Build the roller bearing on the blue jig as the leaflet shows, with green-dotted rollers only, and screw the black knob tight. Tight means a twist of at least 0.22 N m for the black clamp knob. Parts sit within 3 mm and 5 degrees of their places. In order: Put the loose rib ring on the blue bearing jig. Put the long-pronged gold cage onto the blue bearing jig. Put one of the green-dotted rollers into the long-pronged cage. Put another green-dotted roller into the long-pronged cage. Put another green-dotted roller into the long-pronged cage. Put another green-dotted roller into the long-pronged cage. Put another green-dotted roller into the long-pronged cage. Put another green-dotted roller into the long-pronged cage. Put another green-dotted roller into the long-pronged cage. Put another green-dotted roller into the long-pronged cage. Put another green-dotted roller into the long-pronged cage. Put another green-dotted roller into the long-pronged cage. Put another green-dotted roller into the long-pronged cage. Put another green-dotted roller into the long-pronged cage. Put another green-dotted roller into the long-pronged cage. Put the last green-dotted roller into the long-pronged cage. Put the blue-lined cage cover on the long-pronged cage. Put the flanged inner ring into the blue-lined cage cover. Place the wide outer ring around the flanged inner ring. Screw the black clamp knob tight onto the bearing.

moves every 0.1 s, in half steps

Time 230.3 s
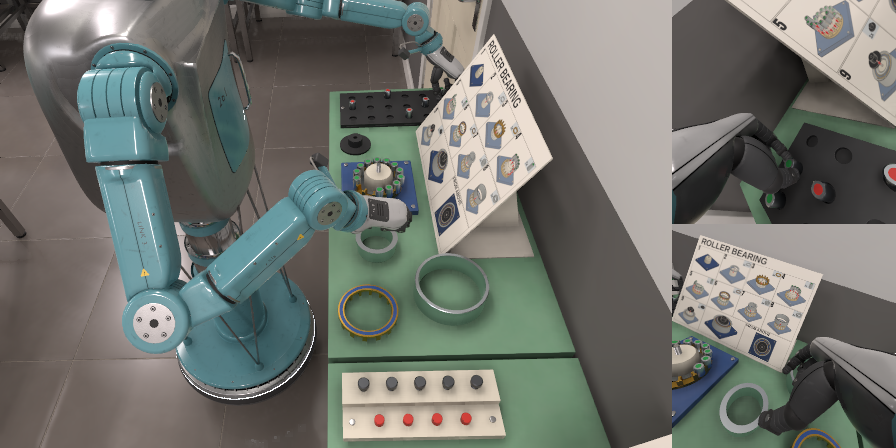C548 R514660398500591542600500500042t515507624i515586625m507544574e431644344 L567683533499600500408500540003t515467624i516441625m506457571e477622555

L500476500m500500497
L497452497t502482494i503518493m500500497
L490428485t501490497i502511497m500500497
L479418468m500500497e487470533
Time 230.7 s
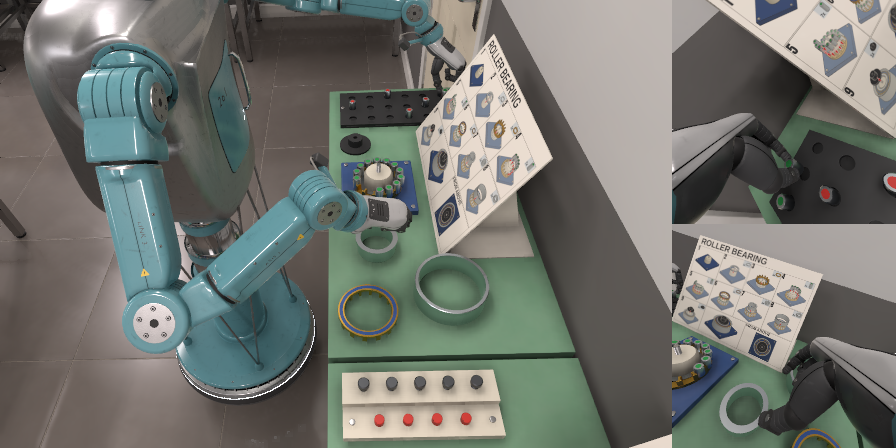C548 R514660398500591542600500500042t515507624i515586625m507544574e431644344 L566674532500600500408500540004t515467624i516440625m507457568e476620559

L462432445500498500500t501488497i502513496m500500497e484478533
L448458426500496500500t502485495i503516494m500500497e481492524
L440482414500492500500t502482494i503518493
L439494410500492500500t503480493i504520492m500499498
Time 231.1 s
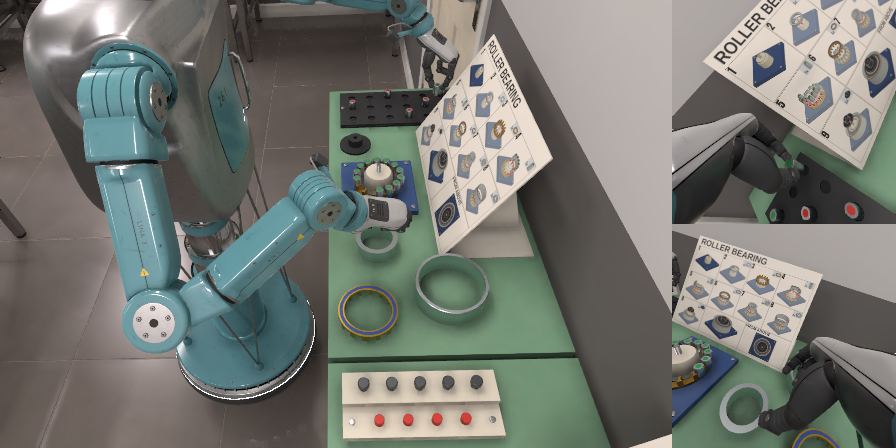C548 R514660398500591543600499500042t515507624i515586625m507544574e430644344 L557664518501600501407500537004t515467624i516441625m507456564e472617564

L438500408499492501500t503477492i504522491
L439500410499492501500t503475490i504524489m500499499
L439500410499492501500
L438502408499492501500t505476490
